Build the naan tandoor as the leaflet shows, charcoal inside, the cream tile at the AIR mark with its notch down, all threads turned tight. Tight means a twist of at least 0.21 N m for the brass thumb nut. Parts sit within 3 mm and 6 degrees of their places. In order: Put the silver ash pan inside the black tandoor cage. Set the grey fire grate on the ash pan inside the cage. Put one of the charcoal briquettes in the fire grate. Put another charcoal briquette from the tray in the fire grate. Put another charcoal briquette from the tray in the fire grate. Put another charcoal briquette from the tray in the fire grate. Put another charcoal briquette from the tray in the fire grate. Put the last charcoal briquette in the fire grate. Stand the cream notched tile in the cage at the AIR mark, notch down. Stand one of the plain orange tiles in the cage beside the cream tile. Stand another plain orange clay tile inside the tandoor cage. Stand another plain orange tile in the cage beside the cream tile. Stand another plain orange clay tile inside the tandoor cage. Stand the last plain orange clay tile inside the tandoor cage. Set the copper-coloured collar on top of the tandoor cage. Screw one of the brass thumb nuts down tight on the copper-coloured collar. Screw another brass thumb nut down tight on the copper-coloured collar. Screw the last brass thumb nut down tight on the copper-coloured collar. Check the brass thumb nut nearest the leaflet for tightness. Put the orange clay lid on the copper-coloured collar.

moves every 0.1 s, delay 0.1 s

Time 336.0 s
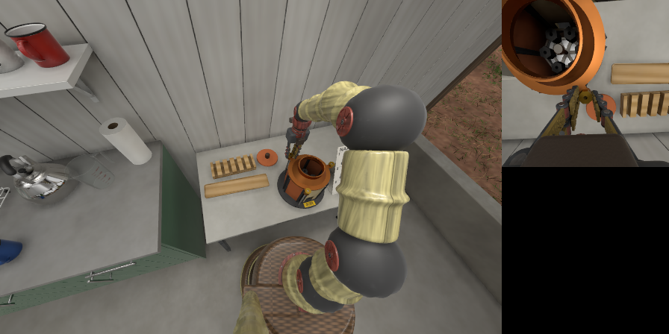C557 R550677385500600499403500476027e548546300

hold
hold
R501499499500499500510
R501500499500494500509
R501501499500476500500
R501500499500457500500
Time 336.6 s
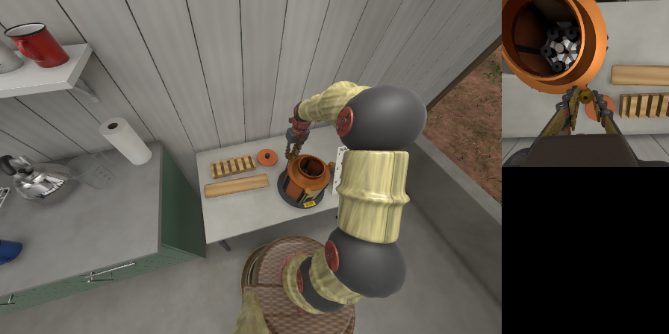C557 R550678385500600499407500464033e548546300

R501499499500446500500
R501498499500443500500
R500498499500443500500
R500498499500443501500
R501499499500444501500
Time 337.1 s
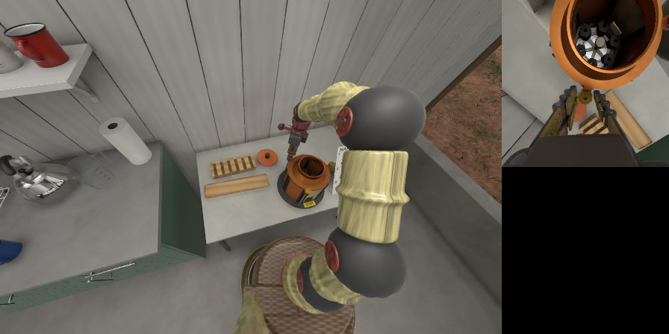C557 R550677385500600500477500403036e548546300

R501499499500444500500
R501499499500444500500
R500498499500443500500
R501498499500443500500
R501498499500443500500
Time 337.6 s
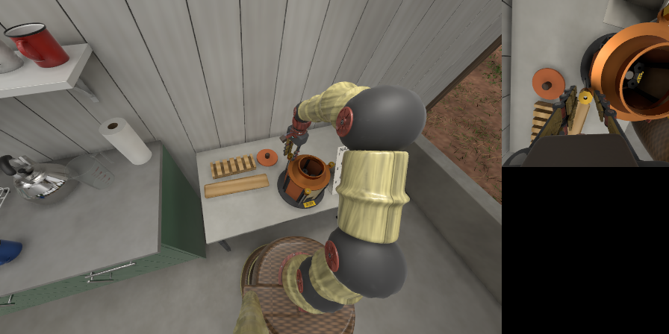C557 R550678385500600500568500427036e548546300

R501498499499444500500
R500499499499444500500
R500499499500444500500
R501499498500443500500
R501498498500443500500
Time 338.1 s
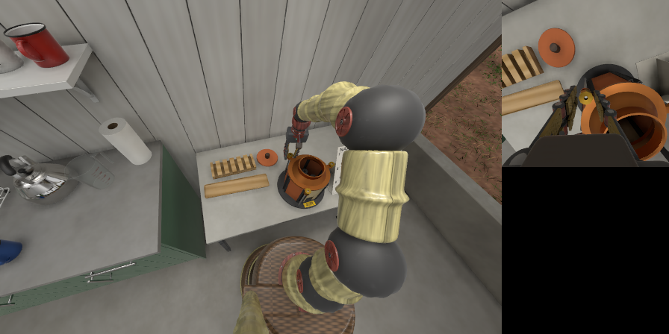C557 R550678385500600500599500515036e548546300

R501498499500444500500
R501498499500444500500
R501498499500443500500
R501499499500443500500
R501499499500444500500
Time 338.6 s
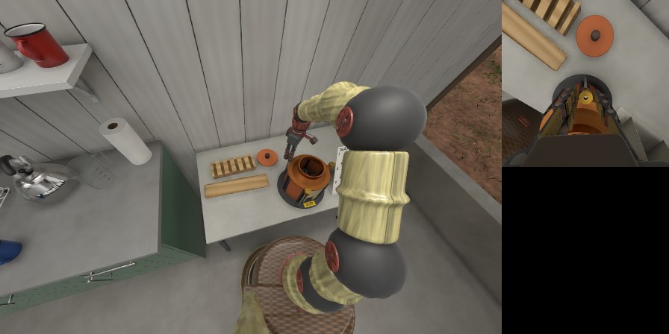C557 R550678385500600500542500591036e548546300

R501499499499444500500
R501498499499443500500
R501498499500443500500
R501498498500444501500
R501498498500444500500
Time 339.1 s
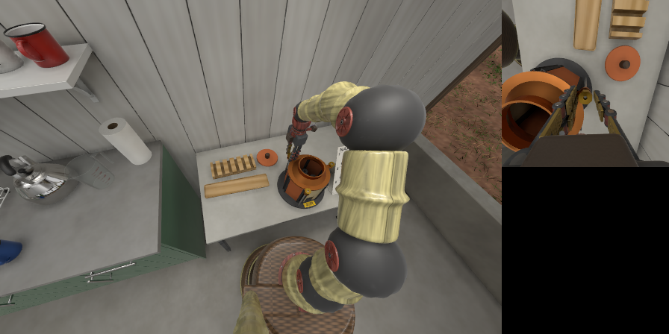C557 R550678384500600500448500585036e548546300

R501498499500447500483
R501499499500467500500
R501499499500492500500
R501499499500522500500
R501498499500543500500
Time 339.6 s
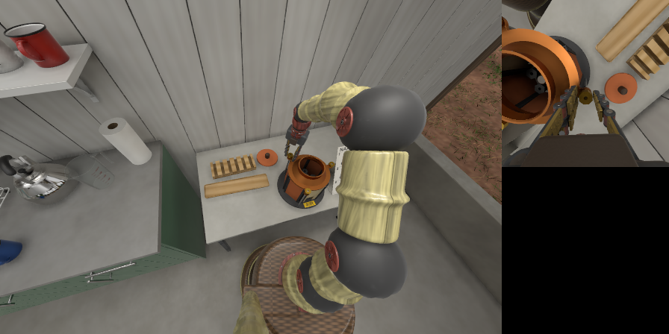C557 R550678385501600500420501560028e548546300

R501498498500555500500
R501498498501557500500
R501498498501557500500
R501498498500557500500
R501498498500557500500
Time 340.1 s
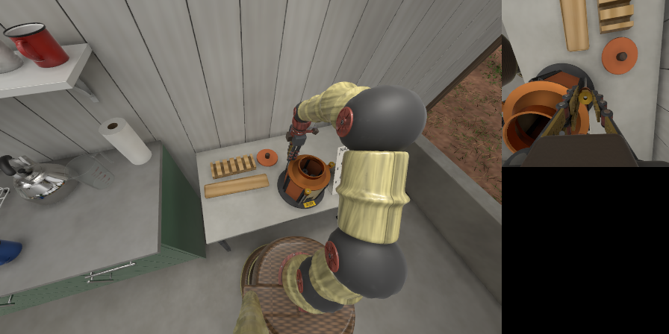C557 R550678384500600500505500600027e548546300

R501498498501556500490
R501498498501556500500
R501498498501557500500
R500498498500557500500
R500498498500557500500
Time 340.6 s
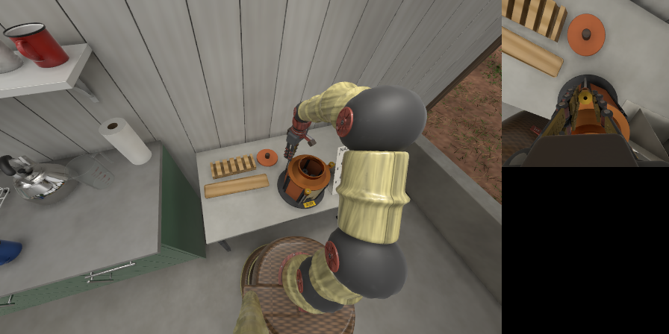C557 R550678384500600500586500552027e548546300

R500498498500557500500
R500498498500557500500
R500498498500557500500
R500498498500557500500
R500498498500557499500
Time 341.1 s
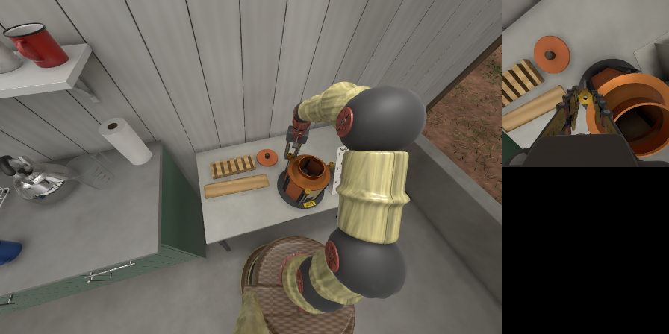C557 R550678384500600500590500457027e548546300

R500498499500557499500
R500498499500557500500
R500498499500556500500
R500498499500556500500
R500498499500557500500
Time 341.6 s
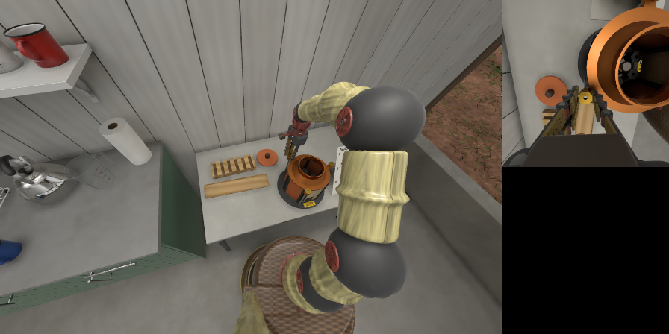C557 R550678385500600500515500401027e548546300

R500498499500557500500
R501498499501557500500
R501498499501557500500
R501498499500557500500
R501498499500557499500
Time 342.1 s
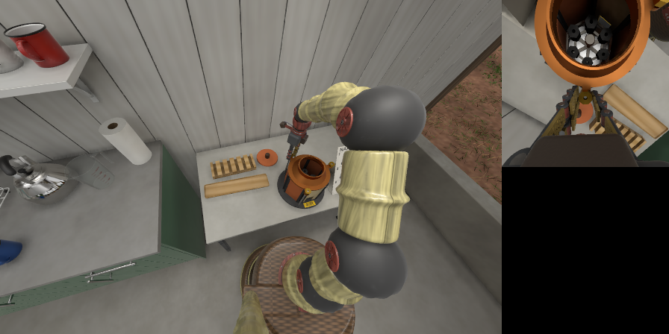C557 R550678385500600500425500433027e548546300

R501498499500553499500
R501498499500535500500
hold
hold
hold
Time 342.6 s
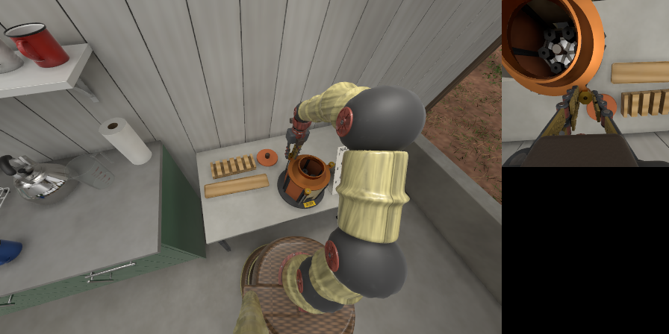C557 R550678384500600500402500478027e548546300

hold
hold
R501498498
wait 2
R501497498500499500510
R501497498500494500500
R501498498500476500500
R501498498500456500500
R501498499500445500500
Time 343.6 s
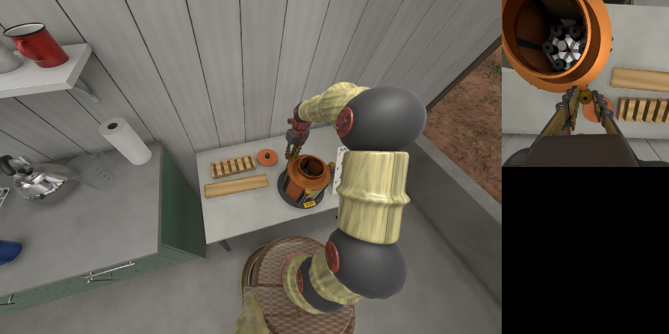C557 R550678384500600500414500449033e548546300

R501498500500443500500
R501499500500444500500
R501499499500444500500
R500498499500444500500
R500498499500443500500
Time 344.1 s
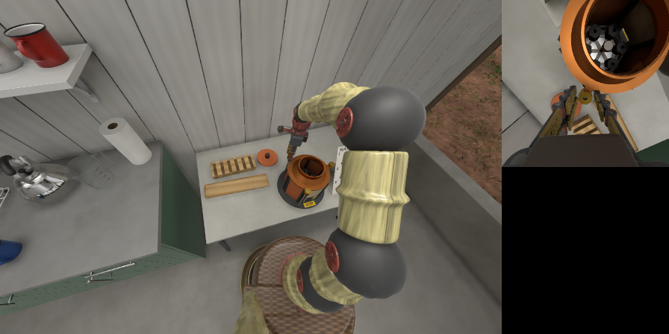C557 R550678384500600500494500400037e548546300

R500498499500443500500
R501499499499443500500
R501498499499444500500
R501499499500444500500
R501498498500444501500
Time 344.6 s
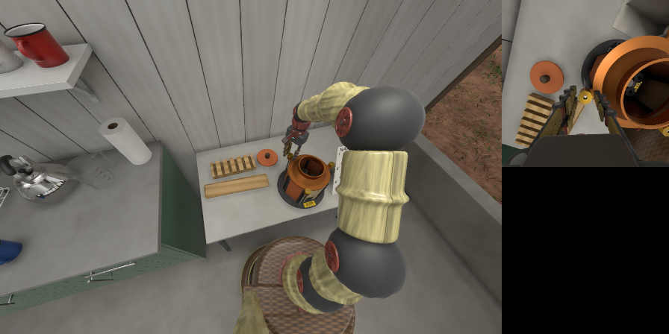C557 R550678385501600500580499439037e548546300

R501498498500443500500
R501498499500443500500
R500499499500443500500
R501499499499444500500
R501499499500444500500
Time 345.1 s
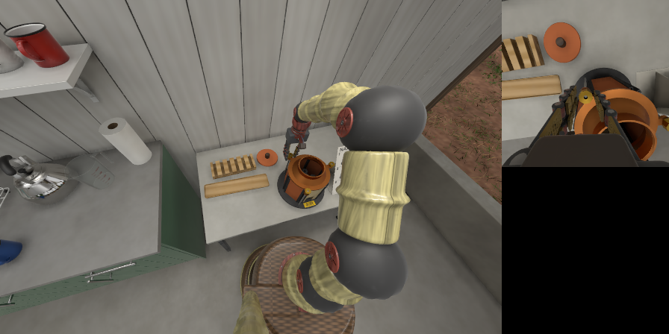C557 R550678384500600500594500533037e548546300

R501498499500444500500
R501498498500443500500
R501498498500443500500
R501499499500443500500
R501499499500444500500
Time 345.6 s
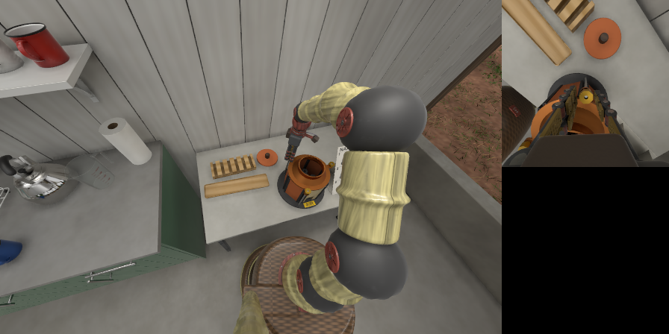C557 R550678384500600500525500597037e548546300

R501498499500444500500
R501498499500444500500
R501498499500443500500
R501499499499443500500
R501499499499447500482
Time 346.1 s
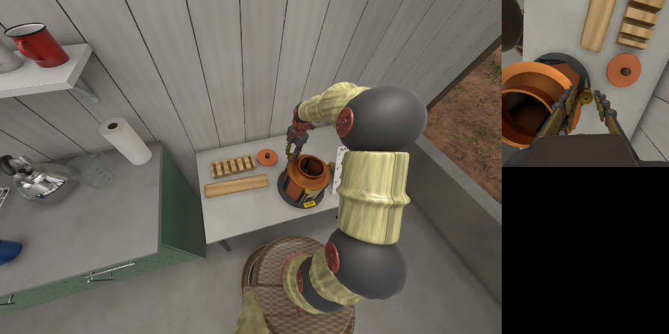C557 R550678384500600500433500575037e548546300

R501498499500467500500
R501498499501492500500
R501498498501522500500
R501499498500543500500
R501499499500554500500
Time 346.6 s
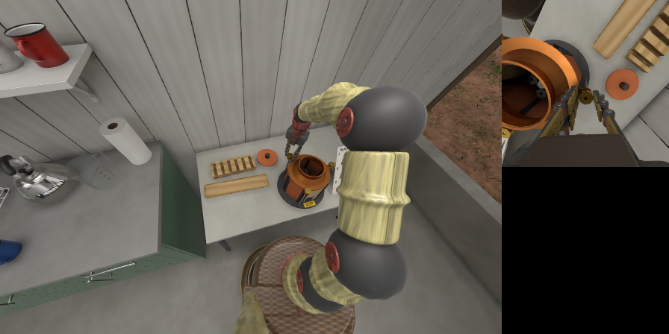C557 R550678385500600500433500574028e548546300

R502499498500557500500
R502499497500558500500
R502498497500558500500
R502498497500557500500
R501498497500557500500
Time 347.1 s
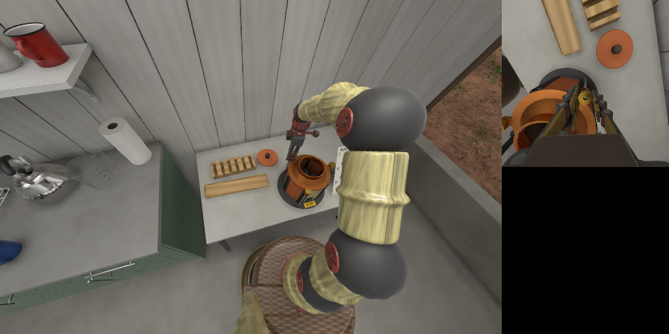C557 R550678384500600500525500597027e548546299

R501499497500557500500
R501499496500557500500
R501499496500557500500
R501499496500557500500
R500499497500558500500
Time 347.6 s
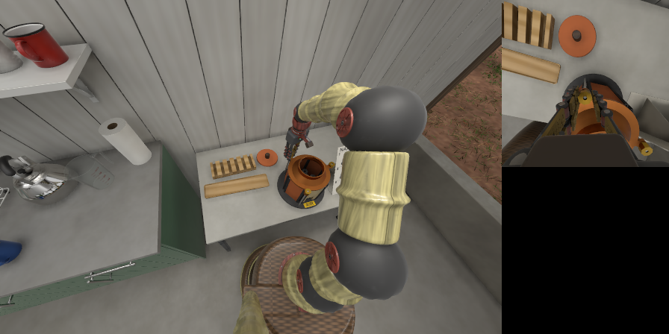C557 R550678384500600500594500534027e548546299

R500499497500558500500
R500499497500557500500
R500499497500557500500
R500499497500557500500
R500499497500557500500
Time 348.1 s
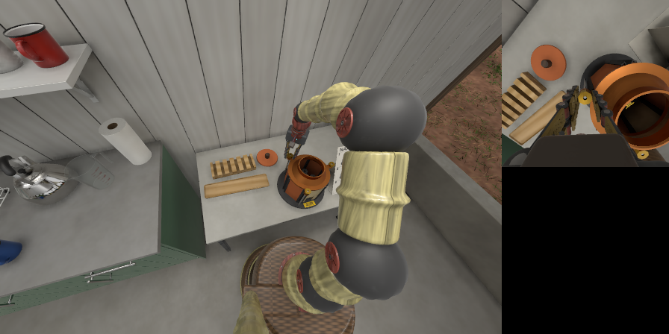C557 R550678384501600500580500440027e547546300

R500499498500557501500
R499499498500557501500
R500499498500557500500
R500499498500557500500
R500499499500558500500
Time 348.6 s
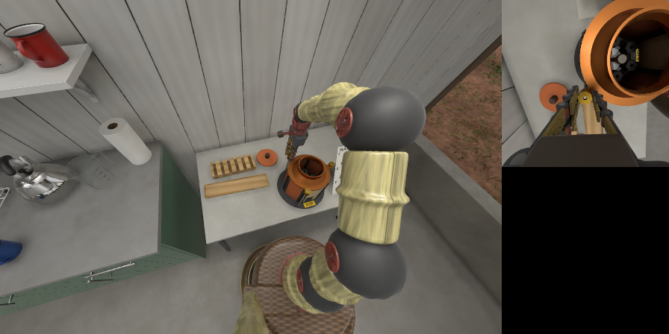C557 R550678384501600500495500400027e548546300

R500499499501557500500
R500499499501557500500
R500499499501557500500
R501499499500557500500
R501499499500553500500
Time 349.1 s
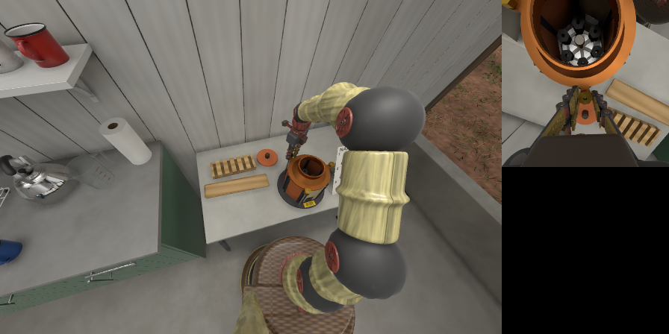C557 R550678384500600499413500450027e548546300

R501499499501534500500
R501499499500514500500
R501499499500503500500
hold
hold
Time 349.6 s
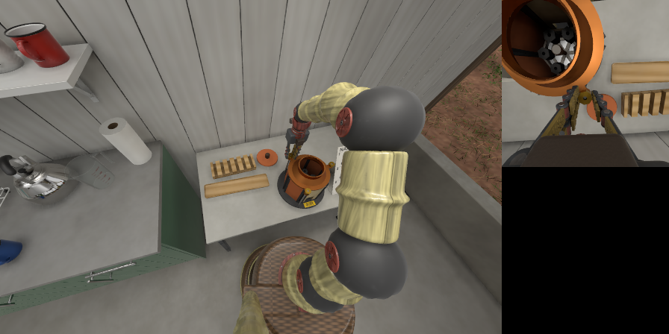C557 R550678384500600500402500479027e548546300

R502499499500498500510
R502499499500493500509
R501499499500475500500
R501499499500457500500
R501498499500446500500
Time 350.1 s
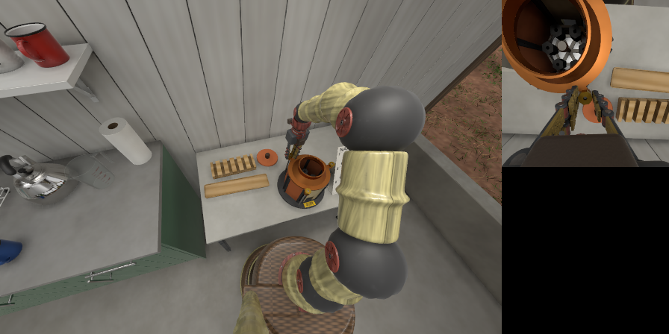C557 R550678384500600499414500450036e548546300

R501498499500444500500
R501498499500443500500
R500498499500443500500
R500498499500443500500
R501498499500444500500
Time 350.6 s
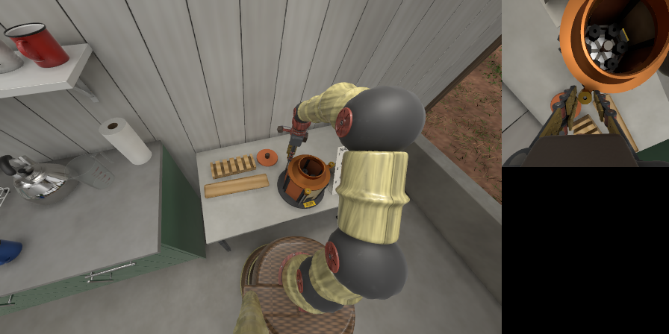C557 R550678384501600500494500400036e548546300

R501499499499444500500
R501499499499443500500
R500499499500443501500
R501498499500444501500
R501498499500444500500
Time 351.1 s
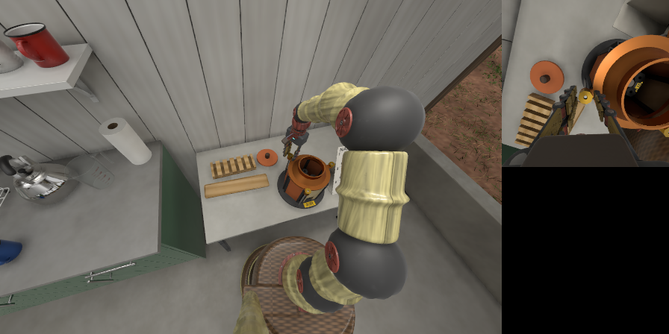C557 R550678384500600500579500439036e548546300

R501498499500443500500
R500498499500443500500
R501498498500444500500
R501498499500444500500
R501499499500443500500
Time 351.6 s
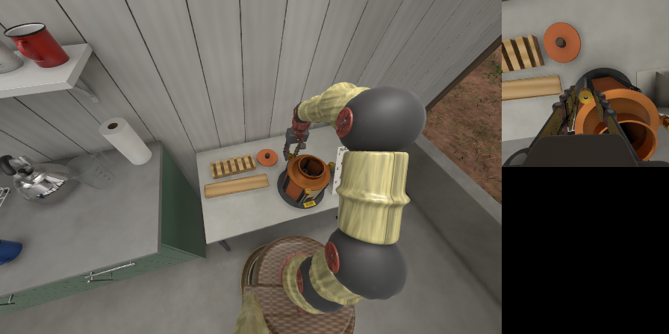C557 R550678384500600500595500532036e548546300

R501499499500443500500
R501499498500444500500
R501498498500444500500
R501498499500443500500
R501498499500443500500
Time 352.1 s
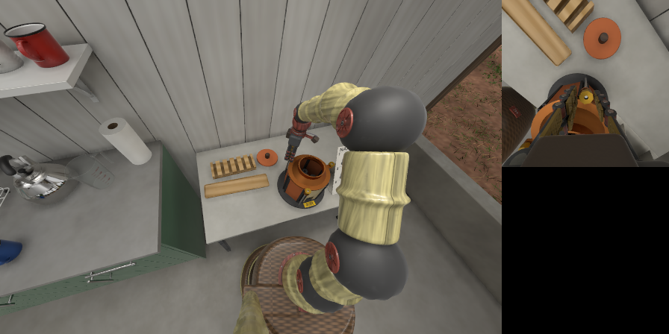C557 R550678384500600500525500597036e548546300

R501499499500444500500
R501499499500444500500
R501499499500443500500
R501498499500443500500
R501498499500447500483
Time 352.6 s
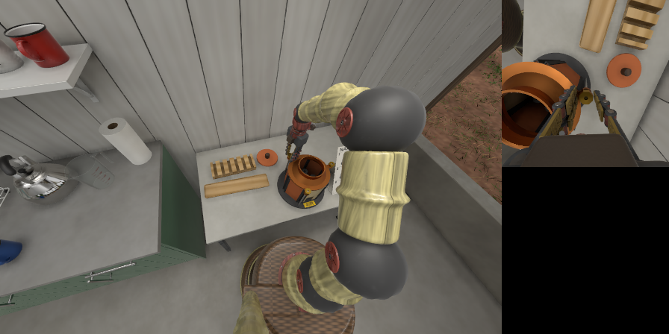C557 R550678384500600500434500575036e548546300

R501498499500467500500
R501498499500492500500
R501498499500522500500
R501499499500543500500
R502499498500555500500
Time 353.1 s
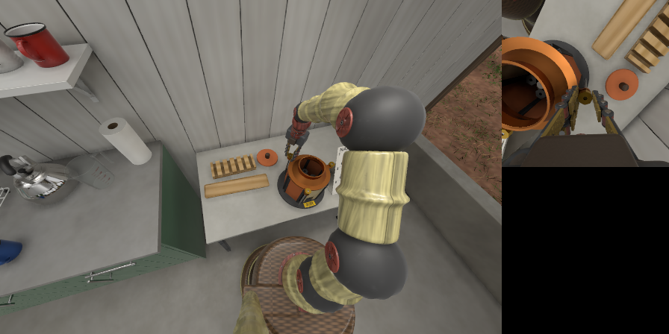C557 R550678384500600500433500574028e548546300

R502499498500557500500
R502499497500557500500
R502499497500557500500
R502499497500558500500
R501499497500558500500
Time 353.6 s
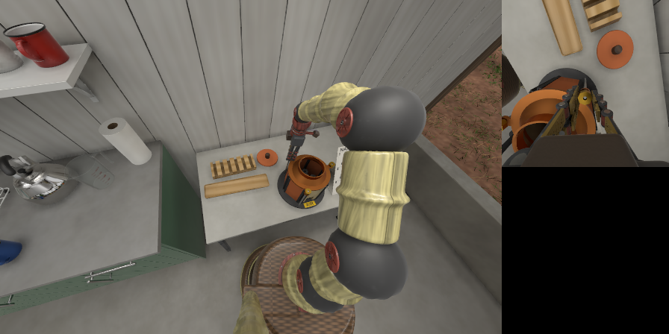C557 R550678384500600500524500597027e548546300

R501499496500557500500
R501499496500557500500
R501499496500557500500
R501499496500558500500
R500499496499558500500
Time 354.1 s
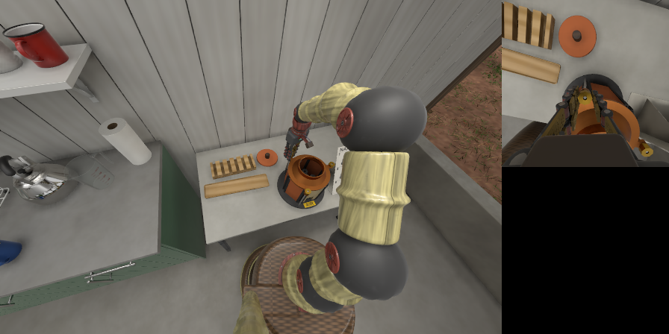C557 R550678384500600501594500534027e548546299

R500499497499557500500
R500499497499557500500
R500499497500557500500
R499499497500557500500
R499499497500557500500
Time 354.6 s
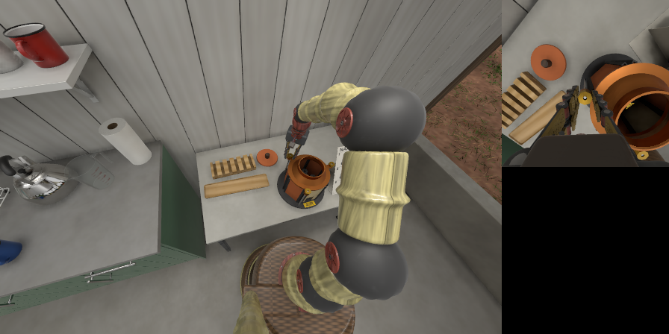C557 R550678384501600500580500441027e547546300

R499499498500557501500
R499499498500557501500
R499499498500558501500
R499499499500558500500
R500499499500557500500
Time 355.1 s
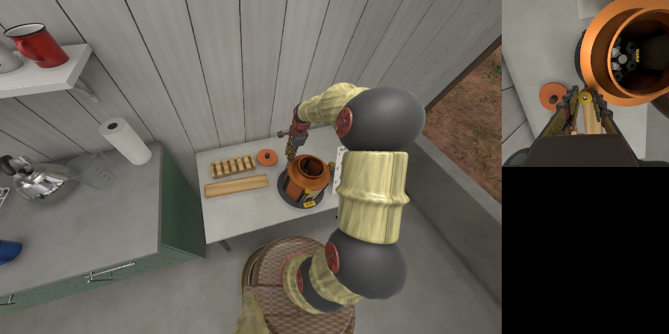C557 R550678384501600500495500400027e547546300

R500499499500557500500
R500499499501557500500
R500499499501557500500
R501499499501556500500
R501499499501553500500
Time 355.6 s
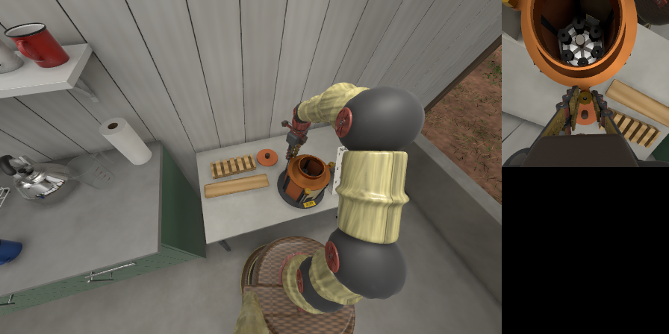C557 R550678384500600499414500449027e548546301

R501499499501535500500
R501499499500515500500
hold
hold
R501499499500498500510
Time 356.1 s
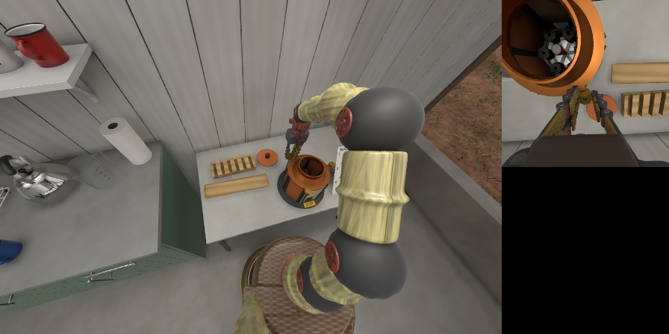C557 R550678384500600500403500478027e548546300

R501499499500493500509
R501499499500475500500
R501499499500457500500
R501498499500446500500
R501498499500444500500
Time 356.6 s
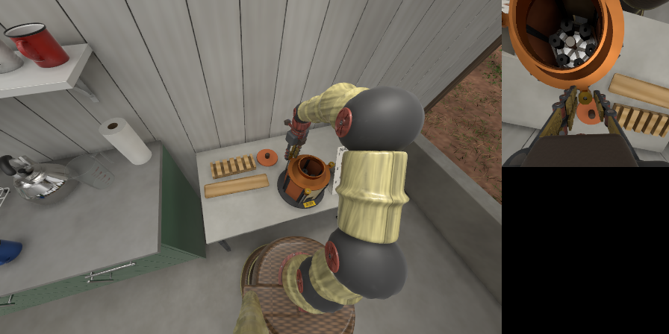C557 R550679384500600500426500433036e548546300

R501498499500443500500
R501498499500443500500
R500498499500443500500
R500499499499444500500
R501499499499444500500
